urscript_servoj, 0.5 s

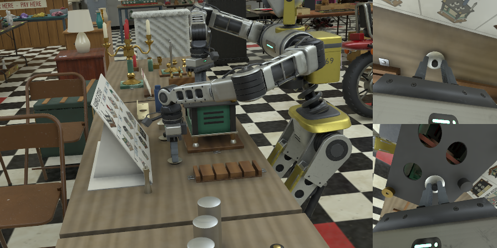R joints 111 24 -101 110 -73 82 129, 365 -43 182, 0 0 -100, 71 70 0, 14. L joints 82 40 -96 86 -96 78 -133, 495 208 23, 0 1 -100, 0 -100 -1, 32. Torso joints 356. Base. Camera 575 1597 596, -9 -94 -32, -99 11 -6
servoj([1.9396, 0.4144, -1.7610, 1.9278, -1.2703, 1.4249, 2.2512]) # right
rq_move(224) # right
servoj([1.4298, 0.6951, -1.6836, 1.4951, -1.6682, 1.3690, -2.3275]) # left
rq_move(181) # left
set_torso([0.356])
set_base([0.000, 0.000, 0.0000])

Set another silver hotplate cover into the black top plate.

servoj([1.9404, 0.4143, -1.7607, 1.9277, -1.2701, 1.4250, 2.2516]) # right
rq_move(254) # right
servoj([1.4286, 0.6946, -1.6838, 1.4934, -1.6696, 1.3667, -2.3282]) # left
rq_move(255) # left
set_base([0.000, 0.000, 0.0001])
